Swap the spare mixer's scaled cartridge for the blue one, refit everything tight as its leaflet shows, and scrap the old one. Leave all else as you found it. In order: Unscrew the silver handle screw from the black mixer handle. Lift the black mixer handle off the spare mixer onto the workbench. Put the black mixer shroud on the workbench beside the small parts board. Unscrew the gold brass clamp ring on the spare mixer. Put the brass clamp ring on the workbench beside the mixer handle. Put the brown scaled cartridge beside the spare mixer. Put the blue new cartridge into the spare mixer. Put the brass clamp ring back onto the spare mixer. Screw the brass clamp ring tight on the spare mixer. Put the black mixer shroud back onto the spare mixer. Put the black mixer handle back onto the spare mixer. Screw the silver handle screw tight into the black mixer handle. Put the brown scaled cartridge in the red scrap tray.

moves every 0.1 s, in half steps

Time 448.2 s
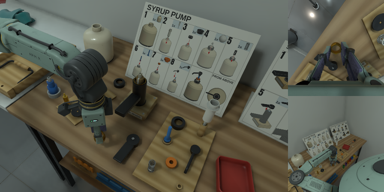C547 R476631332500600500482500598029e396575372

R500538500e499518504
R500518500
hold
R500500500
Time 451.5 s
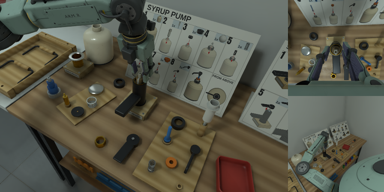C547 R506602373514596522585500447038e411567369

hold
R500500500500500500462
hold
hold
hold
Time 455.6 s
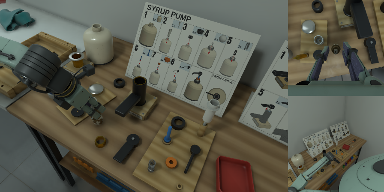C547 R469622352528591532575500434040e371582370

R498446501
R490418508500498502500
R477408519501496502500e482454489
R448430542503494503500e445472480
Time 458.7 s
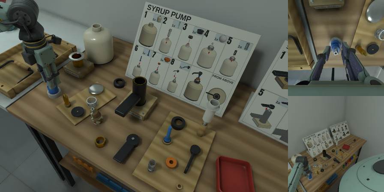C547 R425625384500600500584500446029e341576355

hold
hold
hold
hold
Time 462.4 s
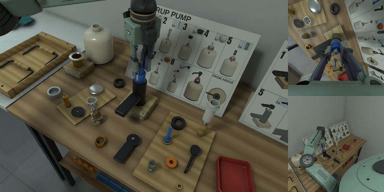C547 R506596372500600500584500555023e418552362

R500510500
R500512500
R500512500
R500510500
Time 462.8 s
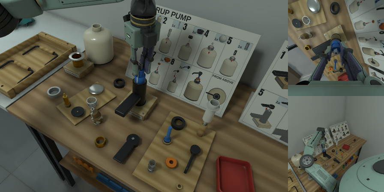C547 R506598372500600500584500555023e417554363

R500510500
R500510500
R500510500e498498500
R500510500
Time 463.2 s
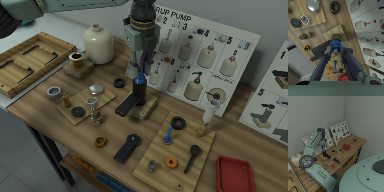C547 R506600372500600500584500555023e417554363

R500510500
R500512502
R500512502
R500510500
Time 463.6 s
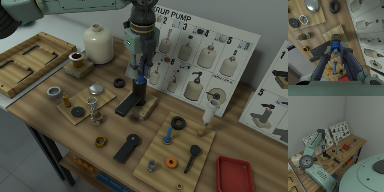C547 R506603372500600500584500555023e417555364

R500512500
R500512500
R500510500
R500510500
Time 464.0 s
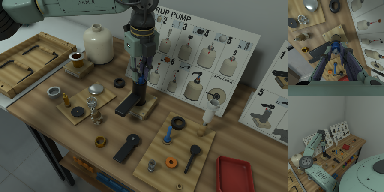C547 R506605372500600500584500555023e416556365

R500512500
R500510500
R500500500
R500498500
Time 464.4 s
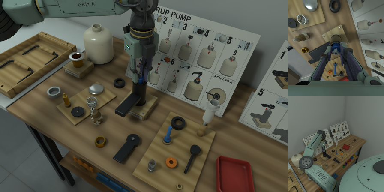C547 R506606372500600500584500555023e416557365

hold
hold
hold
hold
R500498500500500500521
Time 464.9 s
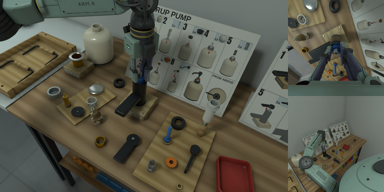C547 R506606372500600500584500555023e416557365

hold
R500498500
hold
hold
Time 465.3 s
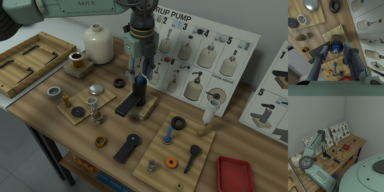C547 R506606372500600500584500555044e416557365

hold
R500496500
R500474500
R499452498502496500500
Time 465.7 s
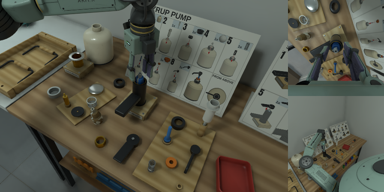C547 R506602372500600500584500555044e417556364

R489446485502478500500
R479452470500454500500e481460487
R466484454500426502500e464474497
R457516443500408502500e456502509
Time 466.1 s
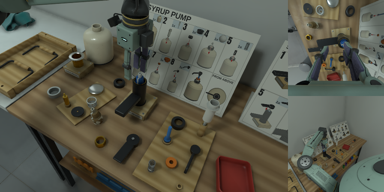C547 R500595364500600501553500585044e412550362

R456530439498402500500e454518517
R456530439498400500500e459520516
R454528437498400501500e462512511
R454530437498400501500e466518512
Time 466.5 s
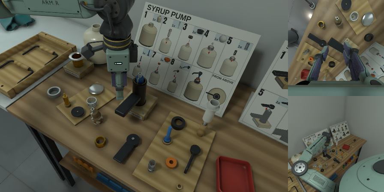C547 R490602351500600500480500598044e403552365

R454532437498398500500e466510506
R454532437498398500500e467512506
R456540439498402501500e476528512
R457558442498406501500e480532513
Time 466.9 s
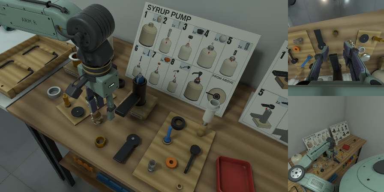C547 R480610337500600500418500557044e396556367

R469580459498434501500
R484594475498460500500
R493582488500482500500
R497556497
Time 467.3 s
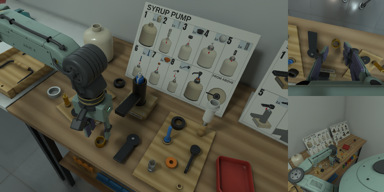C547 R476628332500600500406500533044e394562370

R500530500
R500510500498500500500
hold
R500498500
hold
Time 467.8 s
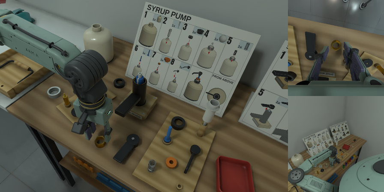C547 R476630332500600499406500533044e394565370

hold
R500512500
R500526500500502500500
R500530500e503508503
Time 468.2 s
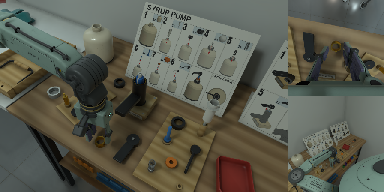C547 R476634332500600499406500534044e394566371

R500526500500502500500
R500514500
hold
hold
R500500500500500500460
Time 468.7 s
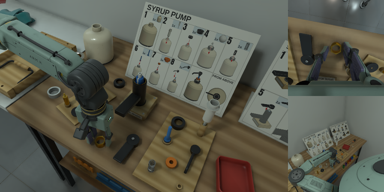C547 R476637332500600499406500534044e395567371

R500500500500500500460
R500500500500500500460
R500500500500500500462
hold
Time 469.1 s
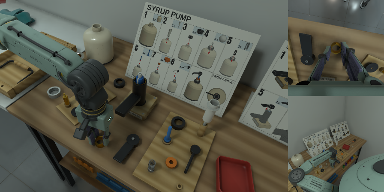C547 R476637332500600499406500534029e395567371

hold
hold
hold
R500496500
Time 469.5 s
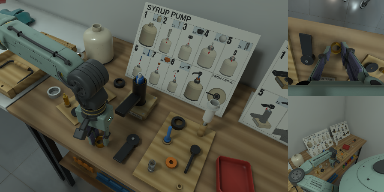C547 R476637332500600499406500534029e395567371

R500474500
R500446500
R500416502
R505398505500494500500e496450484
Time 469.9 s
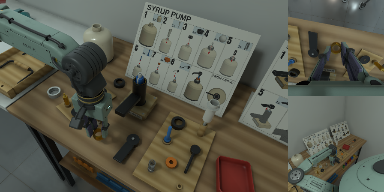C547 R476623332500600499406500534029e394563370

R515390520500480500500e507468489
R527396538500462502500e518480492
R545418559500440502500
R557438575500424500500
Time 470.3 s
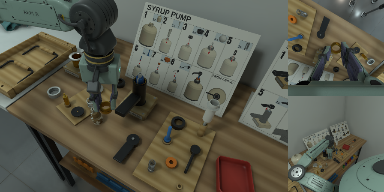C547 R484602342500600499400500499029e397555367

R563452584502416500500e544482491
R565460591502412500500e553492493
R569464594502408499500
R567466592502408499500
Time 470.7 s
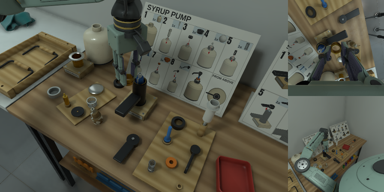C547 R498593362500600498422499437029e408552364

R555490576504424499500
R543516558504442499500
R524536535502466499500e521508499
R507542512
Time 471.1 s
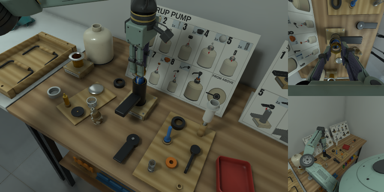C547 R506597372500600499449499414029e418552362

R500526502
R500510500
R502502500500498500500
hold
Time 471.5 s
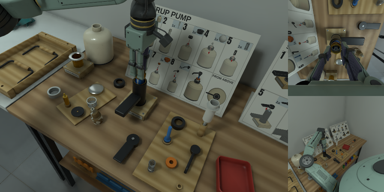C547 R506599372500600500450500414029e417553363

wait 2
R498502500
R498504500
R500508500
R500510500
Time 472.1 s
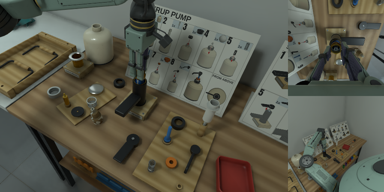C547 R506600372501600500450500414029e417554363

R500510500
R500510500
R500510500
R500508500
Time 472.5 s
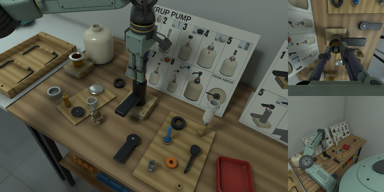C547 R506602372500600500450500414029e416555364

R500508500
R500510500
R500510500
R500510500
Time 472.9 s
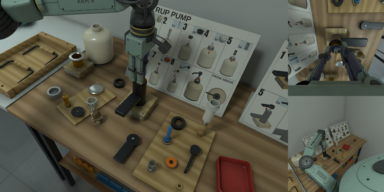C547 R506604372500600500450500414029e416556364

hold
R500498500
hold
hold
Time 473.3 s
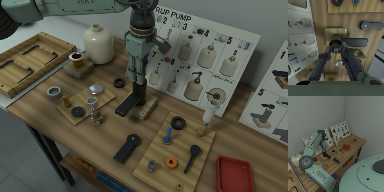C547 R506605372500600500450500414029e416556364

hold
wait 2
R502496499500550500500
R502498499500598500500e507518506
R502498499500614500500
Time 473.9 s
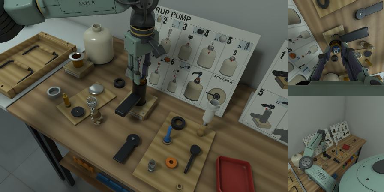C547 R506605372500600500416500446029e417558365

R502498499500614500500e507518506
R502498499500614500500
R500498498500616500500e507514504
R500498498500616500500
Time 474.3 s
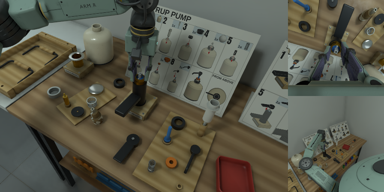C547 R506605372500600500404500529029e418562366

R500498498500614500500e505516503
R500498498500616500500
R500498498500616500500e505512503
R500498498500616500500
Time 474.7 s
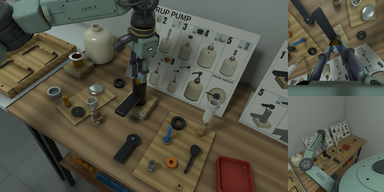C547 R506605372500600500462500592029e419566367

R500498498500614500500e502504500
R500498498500614500500e499484496
R500498498500616500500
R500498500500616500500e502504500
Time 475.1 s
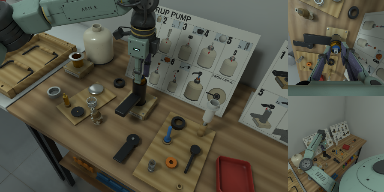C547 R506605372500600500546500589029e419566367

R500498500500616500500
R500498500500614500500e498492500
R500498500500614500500e495484497
R500498500500614498500
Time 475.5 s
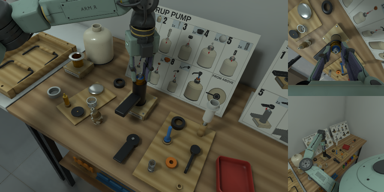C547 R506605372500600500598500522029e418565367

R500498500500614500500e501510502
R502498500500614500500e502504500
R502498500500616498500e496488499
R502498500500614498500e494490499
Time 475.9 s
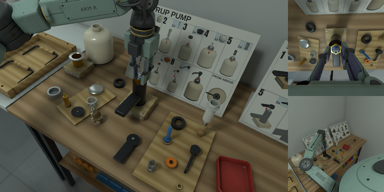C547 R506605372500600500580500440029e418566367

R502498500500604500500
R502498500500568500500
hold
R502498500500504498500
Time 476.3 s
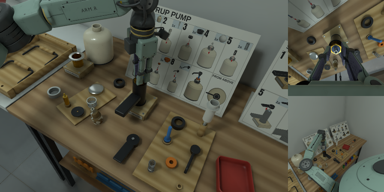C547 R506605372500600500549500413029e419567368

hold
hold
R500500500500500500500
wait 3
R500500500500500500514
hold
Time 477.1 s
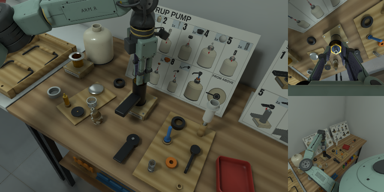C547 R506605372500600500548500412029e419567368

hold
hold
R500500500500496500500
R502498500500458500500
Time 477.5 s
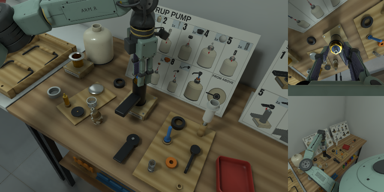C547 R506605372500600500549500413043e419567368

R502500500500414500500e499490498
R500502500500392500500
R500500500500386500500e495484497
R500500500500384498500
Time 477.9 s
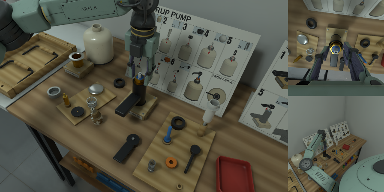C547 R506605372500600500595500470043e418565367

R500500500500384500500e495480495
R500500500500386500500
R500498500500388500500e497482495
R500498500500388500500
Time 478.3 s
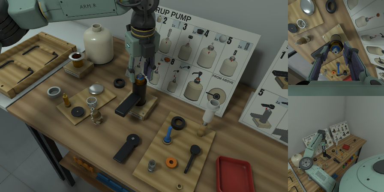C547 R506605372500600500584500554043e417561366

R500500500500386500500e498480493
R500502500500384500500
R500500500500388500500e498480493
R500500500500386500500
